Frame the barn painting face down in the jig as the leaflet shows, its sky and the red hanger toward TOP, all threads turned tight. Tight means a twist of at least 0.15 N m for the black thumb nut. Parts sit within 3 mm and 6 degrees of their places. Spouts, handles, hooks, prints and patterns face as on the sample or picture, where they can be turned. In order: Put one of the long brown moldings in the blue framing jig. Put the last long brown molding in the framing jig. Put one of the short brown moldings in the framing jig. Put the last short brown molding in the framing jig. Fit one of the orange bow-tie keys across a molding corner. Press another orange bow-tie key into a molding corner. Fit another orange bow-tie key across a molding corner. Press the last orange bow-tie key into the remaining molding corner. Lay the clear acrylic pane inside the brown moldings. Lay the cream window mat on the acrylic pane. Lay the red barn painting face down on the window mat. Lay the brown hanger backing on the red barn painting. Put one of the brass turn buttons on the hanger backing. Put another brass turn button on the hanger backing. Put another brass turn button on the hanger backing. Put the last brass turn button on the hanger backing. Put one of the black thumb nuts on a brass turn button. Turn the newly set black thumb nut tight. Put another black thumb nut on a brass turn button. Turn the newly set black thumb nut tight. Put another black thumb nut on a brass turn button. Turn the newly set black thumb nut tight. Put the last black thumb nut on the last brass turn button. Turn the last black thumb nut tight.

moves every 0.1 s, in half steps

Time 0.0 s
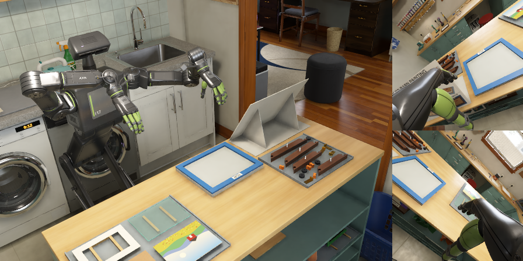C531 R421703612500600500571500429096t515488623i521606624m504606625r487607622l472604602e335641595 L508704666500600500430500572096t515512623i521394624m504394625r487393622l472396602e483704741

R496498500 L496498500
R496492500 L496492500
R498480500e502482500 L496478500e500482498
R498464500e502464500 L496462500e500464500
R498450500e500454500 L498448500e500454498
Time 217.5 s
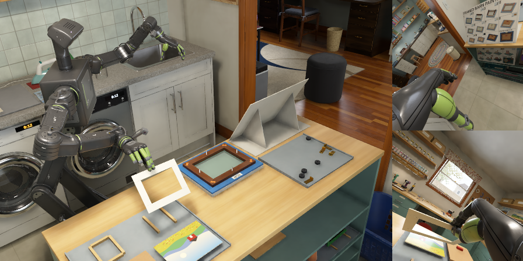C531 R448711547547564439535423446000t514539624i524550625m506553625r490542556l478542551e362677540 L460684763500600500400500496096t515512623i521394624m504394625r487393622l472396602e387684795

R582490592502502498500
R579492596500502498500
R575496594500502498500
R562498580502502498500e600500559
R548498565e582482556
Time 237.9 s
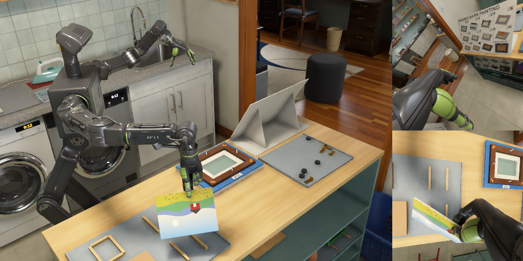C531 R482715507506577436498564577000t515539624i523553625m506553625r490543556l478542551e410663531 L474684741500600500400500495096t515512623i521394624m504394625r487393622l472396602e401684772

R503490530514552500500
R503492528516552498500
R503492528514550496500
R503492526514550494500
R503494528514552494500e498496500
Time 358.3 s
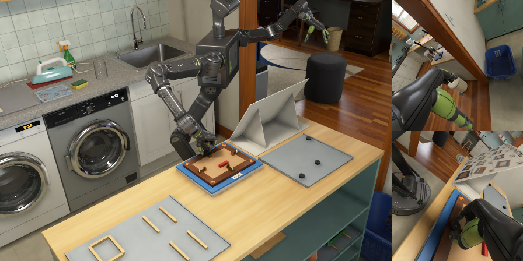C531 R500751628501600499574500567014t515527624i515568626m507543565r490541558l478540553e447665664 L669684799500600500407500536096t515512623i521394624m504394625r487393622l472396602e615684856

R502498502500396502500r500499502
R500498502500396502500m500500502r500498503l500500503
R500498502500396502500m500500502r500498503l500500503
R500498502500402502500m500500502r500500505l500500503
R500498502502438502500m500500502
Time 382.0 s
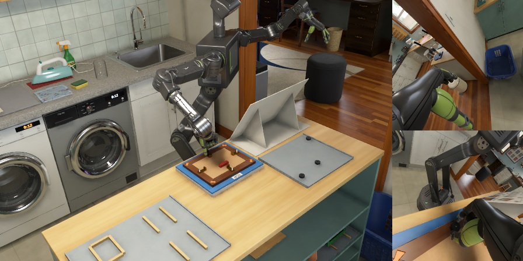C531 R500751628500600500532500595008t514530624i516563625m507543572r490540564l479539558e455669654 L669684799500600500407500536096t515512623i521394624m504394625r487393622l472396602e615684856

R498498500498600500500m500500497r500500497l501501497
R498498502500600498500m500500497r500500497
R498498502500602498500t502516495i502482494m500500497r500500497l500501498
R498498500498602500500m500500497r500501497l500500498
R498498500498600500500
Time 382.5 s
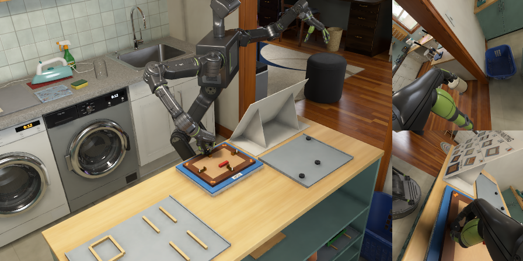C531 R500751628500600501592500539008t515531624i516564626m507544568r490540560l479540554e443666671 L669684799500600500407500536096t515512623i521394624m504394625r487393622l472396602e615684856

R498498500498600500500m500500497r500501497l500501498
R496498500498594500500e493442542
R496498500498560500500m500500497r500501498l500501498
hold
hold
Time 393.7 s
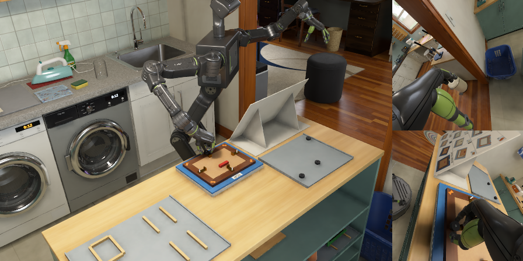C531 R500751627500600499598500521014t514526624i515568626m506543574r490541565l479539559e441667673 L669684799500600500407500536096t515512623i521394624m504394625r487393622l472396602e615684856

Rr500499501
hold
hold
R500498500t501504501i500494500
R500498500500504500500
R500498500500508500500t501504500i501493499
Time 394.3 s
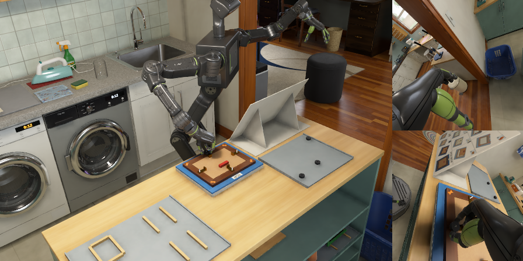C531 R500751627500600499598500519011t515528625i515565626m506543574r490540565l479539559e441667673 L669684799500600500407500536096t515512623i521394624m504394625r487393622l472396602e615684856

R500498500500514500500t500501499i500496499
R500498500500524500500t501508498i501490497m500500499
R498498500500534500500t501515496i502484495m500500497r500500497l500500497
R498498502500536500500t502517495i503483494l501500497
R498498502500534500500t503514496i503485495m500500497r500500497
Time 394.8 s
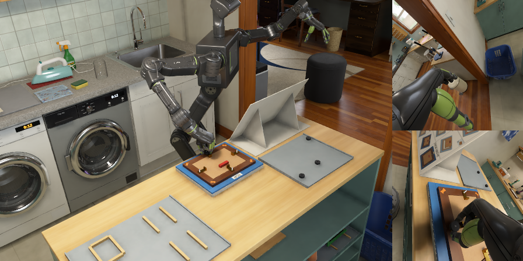C531 R500751627500600500600500494008t512530624i516563625m506543571r490540563l479539557e440664677 L669684799500600500407500536096t515512623i521394624m504394625r487393622l472396602e615684856

R500498502500522500500t505515496i503484495m500500497r500500497l501501498
Rt505517495i502482494m500500497l500500498
Rt506518494m500500497r500500497l500500498
Rm500500497r500500497l500500498
R500498502500502500500t507520494i503481493m500500497l500501498
R500498502500512500500t507520493m500500497r500501498l500501498
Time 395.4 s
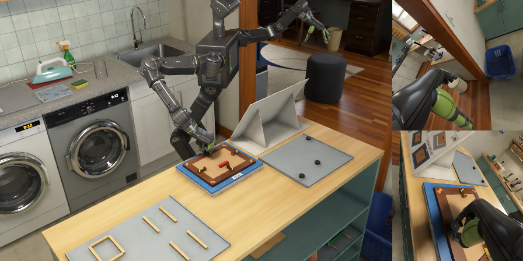C531 R500751627500600500599500487007t512530624i515562625m507544566r490540558l479540553e439663678 L669684799500600500407500536096t515512623i521394624m504394625r487393622l472396602e615684856

R500498500500522500500t507521493i503480492l500501498
R500498500500528500500t508521493m500501498r499501498
R500498502498528500500e508470500
R498498502498518500500
Ri503482493m500501499r500502499l500501499
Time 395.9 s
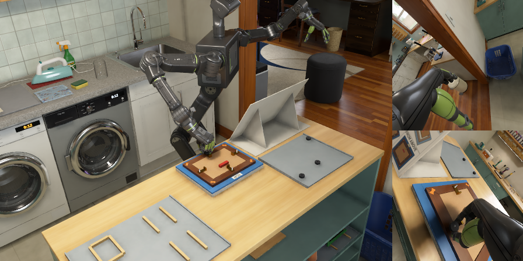C531 R500751627500600499595500468007t511531624i515561625m507544563r490541556l478541551e440657679 L669684799500600500407500536096t515512623i521394624m504394625r487393622l472396602e615684856

hold
Rt510521493
R500498504t508516495i502486495
Rt503505499i501495499
R500498508502500502500t500499500i500501500r500499500
R500496512502492502500t500497500i500503500
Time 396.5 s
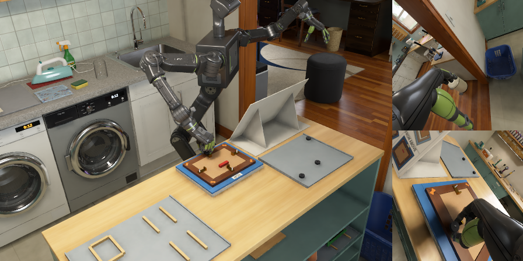C531 R500751628500600500595500468010t509529624i515564625m507545563r490543556l478542550e440657679 L669684799500600500407500536096t515512623i521394624m504394625r487393622l472396602e615684856

R500496512502480500500t501496500i500504500
R498498508500456500500t501497500
R498498504500430500500
R500498500502418500500e513544456
R500498498502422500500t502499500m500499504r500499502l500499501
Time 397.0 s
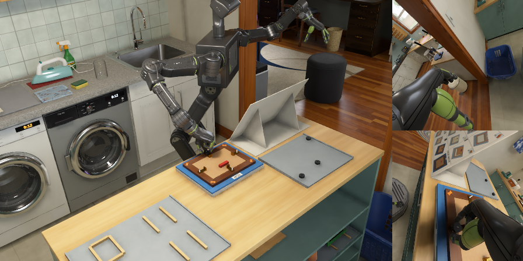C531 R499751629500600500598500521015t511526624i515567625m507545563r490542556l478542550e440666675 L669684799500600500407500536096t515512623i521394624m504394625r487393622l472396602e615684856

R502498500500450500500t503499501i500501500m500499506r500499506l501498505
Rt503500501m500500506r500499505l500498504
Rt502500500m500500503l501499506
R498498502500500500500t502500500i500501500m500500502r500500502
Rm500500502r500500502l501499504
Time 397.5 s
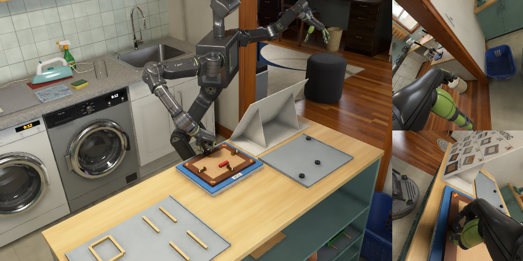C531 R499751629500600500594500535016t514525624i516568625m507544569r490541562l479540558e442668671 L669684799500600500407500536096t515512623i521394624m504394625r487393622l472396602e615684856

Rr500500502l500500502
Rt500505500i499495500m499499505r500499504
Rl500500501
R500498500t500505500i500495500
R500498500500502500500t500499500i501494500
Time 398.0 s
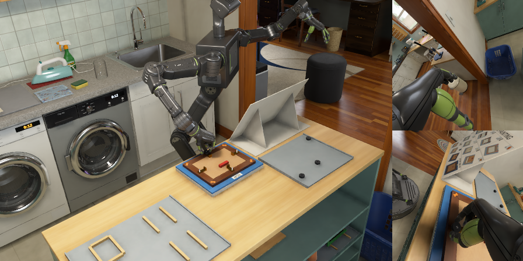C531 R499751629500600500594500535010t515529625i515565626m506543574r490540566l479539560e442668671 L669684799500600500407500536096t515512623i521394624m504394625r487393622l472396602e615684856

R500498500500504500500t501503499i501496499
R500498500500508500500t501510497i501490497m500500498r500501498l500500498
R500498500500514500500t501518495i502484494m500500497r500500497l501500497
R500498500500524500500t502519494i503482493r500500497
R498498502500534500500m500500497r500500497l501501497
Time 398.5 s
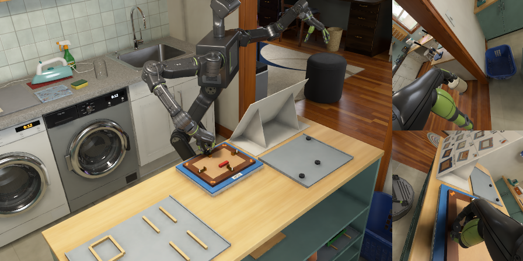C531 R500751629500600500598500521008t514530624i516562625m506543572r490540563l479539557e441667673 L669684799500600500407500536096t515512623i521394624m504394625r487393622l472396602e615684856

R498498502500538500500i503483494m500500497r500500497
R500498500500538500500m500500497r500500497l500500498
R500498500498536500500t505518495m500500497r500500497l500500498
R498498498498532500500
R498498498500520500500m500500497r500501497l500501498
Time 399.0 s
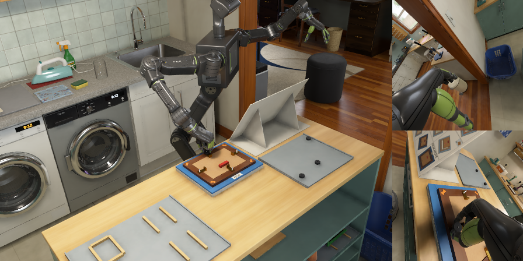C531 R500751629500600501599500490005t514532624i517562625m506544567r491540559l479540553e439663679 L669684799500600500407500536096t515512623i521394624m504394625r487393622l472396602e615684856

hold
R498498496m500500497l500501498
Rm500500497r499501499
R498498496498502502500t505517494i502481493m500501498l500501499
R498498494498510502500t505518494i502480493r499501499
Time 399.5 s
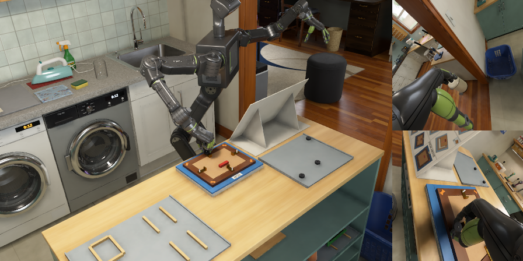C531 R500751629499600501599501487005t514533624i517562625m506544563r490542557l478541551e439662679 L669684799500600500407500536096t515512623i521394624m504394625r487393622l472396602e615684856

R496498492498520500500m500501499r500501499
R496498492498528500500r500502499
R496498492498530500500e506470502
R494498492498530500500
R494498490498528502500
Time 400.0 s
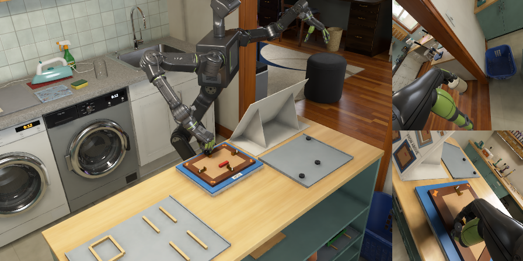C531 R500751629500600501594500466005t513533624i517561625m506545563r490543556l478542551e440657680 L669684799500600500407500536096t515512623i521394624m504394625r487393622l472396602e615684857

R494498490498518502500t507518493
hold
hold
R498500498500500500500t508518494i501481492
hold
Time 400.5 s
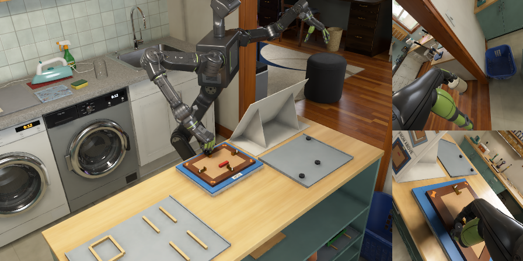C531 R501751630500600502592501460000t519537622i516559625m506545562r490543556l478542551e441654679 L669684799500600500407500536096t515512623i521394624m504394625r487393622l472396602e615684857

hold
Rt499509496
Rt495508497i503483494
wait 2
Rt495502500i502488495m500500501
Rt494491502i500498498m500499505r500498504l500499501
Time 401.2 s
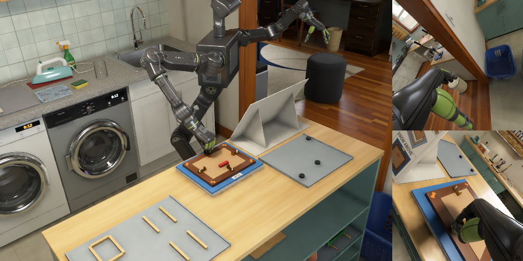C531 R502751630500600502591501459000t522548619i517555624m506545562r490543556l478542551e441654679 L670684799500600500407500536096t515512623i521394624m504394625r487393622l472396602e615684857

Rt493479504i498511501m500499510r500496505l501498505
Rt493474505i498516502m500499506r500498509l501498508
Rt491472505i498516502m500500503r500499506
Rt489471505i499508501m500500502r500500504
Rt494486501r500500502
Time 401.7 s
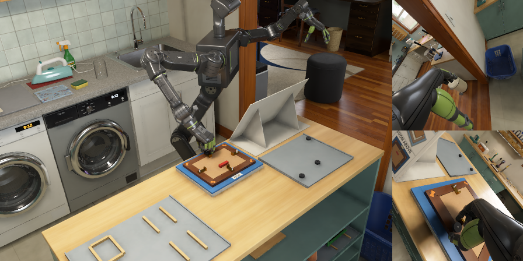C531 R500751629499600501591501459023t515520624i515573626m506543571r490540565l479539559e441654680 L669684799500600500407500536096t515512623i521394624m504394625r487393622l472396602e615684856

Rt500500501m500500502
R500488500t502506500m500500502
R500466496498502500500
R510446486
R535436471500498500500
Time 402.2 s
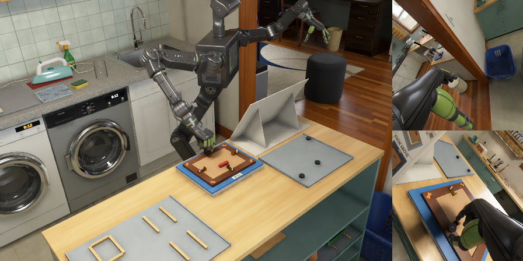C531 R500745627500600500591501458021t515522624i515573626m506543573r490540566l479540559e441650681 L669684799500600500407500536096t515512623i521394624m504394625r487393622l472396602e615684856

R563444456500496500500t500501500
R585466444500496500500
R596482437500496500500e562482412
R600486435500496500500e570490412
R600486439498496500500e570500420
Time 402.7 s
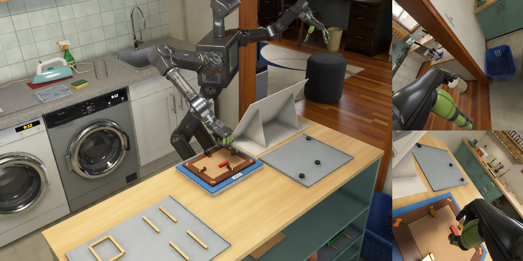C531 R522736613499600501592501462020t515522624i515573626m506543573r490540566l479540559e456644663 L669684799500600500407500536096t515512623i521394624m504394625r487393622l472396602e615684857

R600486441498496498500e568510426
R601488443498496498500
R601490445498494498500
R601492447500494500500
R603492449500494500500
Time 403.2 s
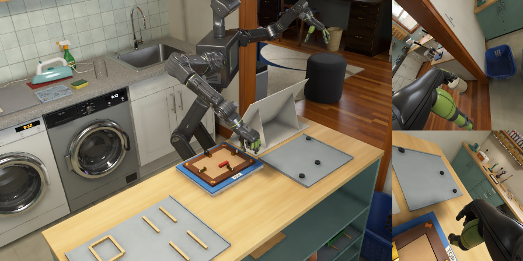C531 R547734599499600501594501466020t515522624i515573626m506543573r490540566l479540559e474651644 L669684799500600500407500536096t515512623i521394624m504394625r487393622l472396602e615684857

R605494455498494498500
R603496461498494498500
R599500467498494498500
R593506472498494498500
R595508475498494498500
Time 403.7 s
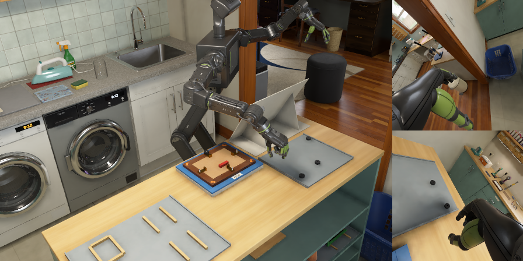C531 R574735588499600501596501471020t515522624i515573626m506543573r490540566l479540559e491682633 L669684799500600500407500536096t515512623i521394624m504394625r487393622l472396602e615684857

R604514487500492500500
R610522499498490500500
R590546508496490500500
R560568508
R528566503496496498500e534522511
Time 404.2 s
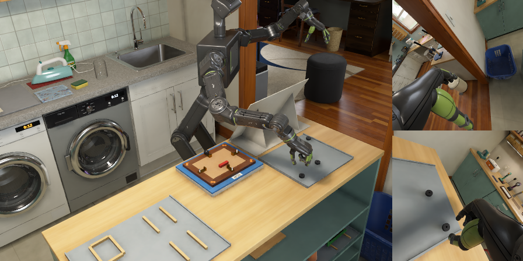C531 R599744585499600502597502478020t515522624i515573626m506543573r490540566l479540559e518702635 L670684799500600500407500536096t515512623i521394624m504394625r487393622l472396602e615684857

R506548502
R498524500
hold
hold
hold
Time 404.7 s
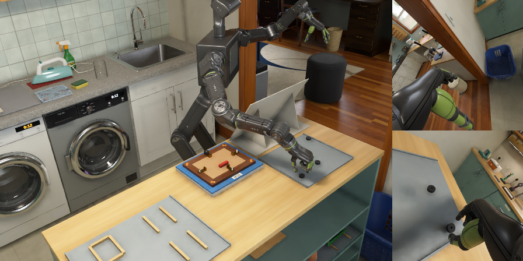C531 R601754585500600500598500479020t515522624i515573626m506543573r490540566l479540559e520704636 L669684799500600500407500536096t515512623i521394624m504394625r487393622l472396602e615684857

hold
hold
R498494502
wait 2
R498496502
hold
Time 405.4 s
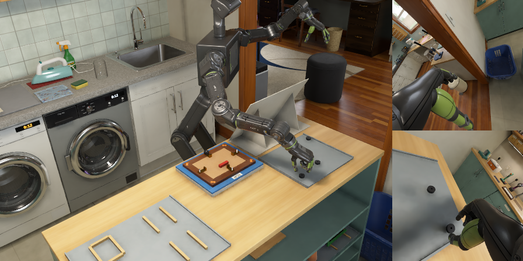C531 R601753585500600500598500479020t515522624i515573626m506543573r490540566l479540559e520704636 L669684799500600500407500536096t515512623i521394624m504394625r487393622l472396602e615684857

R498498502
R498512502
R500526500
R500530502
R500524502
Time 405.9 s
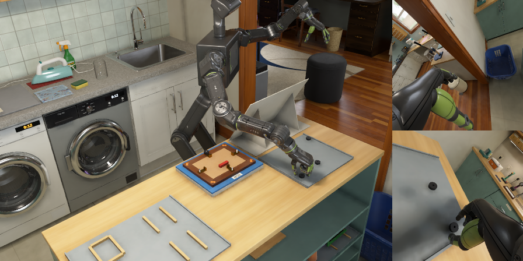C531 R602759585500600500598500479020t515522624i515573626m506543573r490540566l479540559e521706637 L669684799500600500407500536096t515512623i521394624m504394625r487393622l472396602e615684857

R498514502
hold
hold
Ri500499500
Rt500504500i500494500
hold
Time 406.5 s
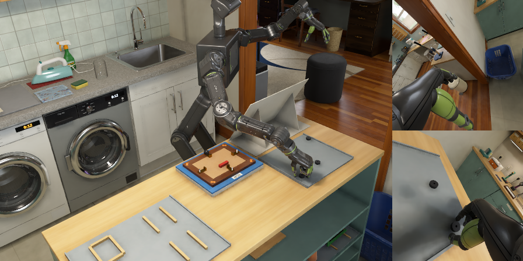C531 R602760585500600500598500479017t515524624i515570626m506543573r490540566l479540559e521707637 L669684799500600500407500536096t515512623i521394624m504394625r487393622l472396602e615684857

Rt500504500i500494500
Rt500504500i500494500
Rt500504500i500494500
Rt500504500i501493500
Rt500502500i501495499
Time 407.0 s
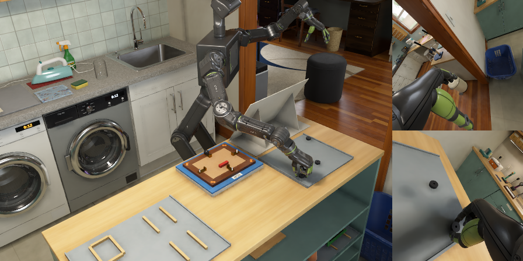C531 R602760585500600500598500479011t515528625i515564627m506543574r490540566l479540559e521706637 L669684799500600500407500536096t515512623i521394624m504394625r487393622l472396602e615684857

Rt500506498i501492497m500500499r500500498l500500499
Rt501511497i502488496m500500497r500500497l500500497
Rt501513496r500500497
Ri502488497m500500497r500500497l501500497
Rm500500497r500500497
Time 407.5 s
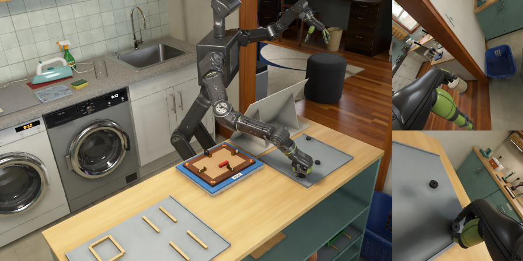C531 R601760585500600500598500479009t515529624i515563626m506543570r490540562l479540556e521706637 L669684799500600500407500536096t515512623i521394624m504394625r487393622l472396602e615684857

R498494502i502487496m500500497r500500497l501501498
R498478502m500500497r500500497l500500498
R498454502
R498426500t501511497m500500497r500501497l500500498
R500410502
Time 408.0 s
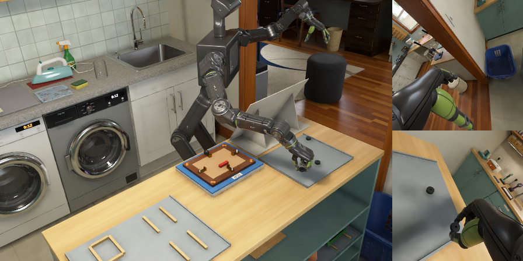C531 R601752585500600500598500479009t515529624i516562626m507544566r490540559l479540553e520704636 L669684798500600500407500536096t515512623i521394624m504394625r487393622l472396602e615684857

R500418502m500500497l500501498
R500442502
R498470502m500501498r500501499l500501499
R498488502
hold
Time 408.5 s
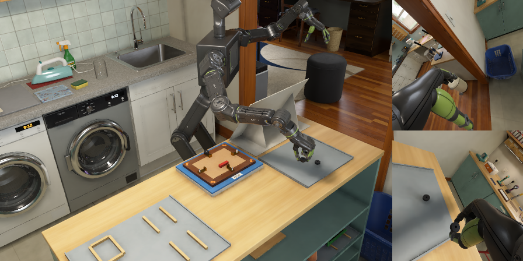C531 R602739585500600500598500479010t516528624i516562626m507544563r490541557l478541551e519699634 L669684799500600500407500536096t515512623i521394624m504394625r487393622l472396602e615684857

Rm500501500r499501499
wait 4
R498500502
hold
hold
hold
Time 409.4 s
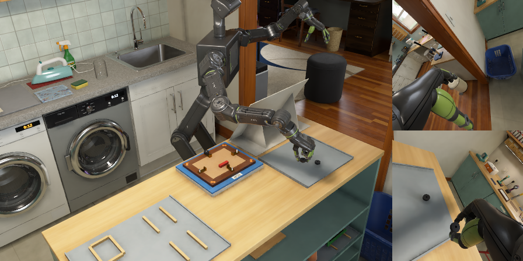C531 R601740585500600500598500479010t516528624i516562626m507545563r490542556l478541551e519699634 L669684799500600500407500536096t515512623i521394624m504394625r487393622l472396602e615684857

R482492504500488500500
R464488507500474500500
R442486510500460498500
R426486512502448500500
R418484510502442500500
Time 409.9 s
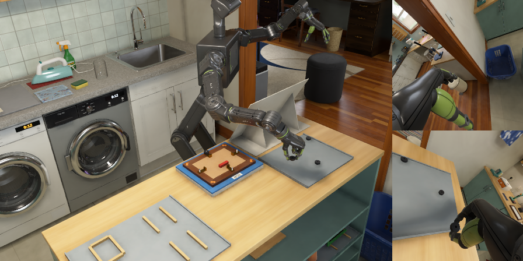C531 R588737586500600500599500512010t516528624i516562626m507545563r490542556l478541551e513698633 L669684799500600500407500536096t515512623i521394624m504394625r487393622l472396602e615684857

R418484512500440500500
R418486512500438500500
R418488512502438500500
R418492514502440500500
R416494514500440500500
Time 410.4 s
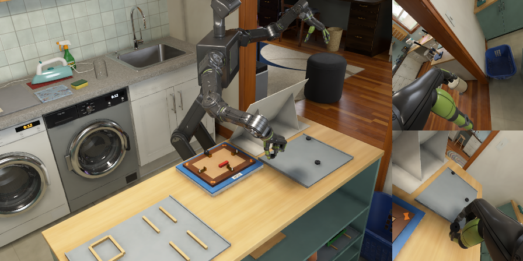C531 R567735589500600500578500563010t516528624i516562626m507545563r490542556l478541551e510694632 L669684799500600500407500536096t515512623i521394624m504394625r487393622l472396602e615684857

R416496514500438500500
R418498514502440502500
R426500512502446502500
R434502510500452502500e490482498
R438502510500454502500e482470496
